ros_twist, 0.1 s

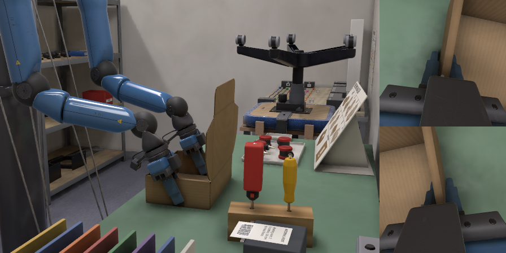R 504 -135 25, 45 -1 -89, -1 -100 0, 14. L 505 135 24, 43 0 -90, -1 -100 0, 18. Base. Camera 875 -1248 486, -28 93 -22, 96 29 0

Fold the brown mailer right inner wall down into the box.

right_twist: {linear: {x: -0.002, y: 0.002, z: -0.005}, angular: {x: 0.01, y: 0.08, z: -0.01}}
right_gripper: {position: 0.024}
left_twist: {linear: {x: 0.000, y: 0.000, z: 0.000}, angular: {x: 0.00, y: 0.00, z: 0.00}}
left_gripper: {position: 0.018}
cmd_vel: {linear: {x: 0.000, y: 0.000}, angular: {z: 0.00}}
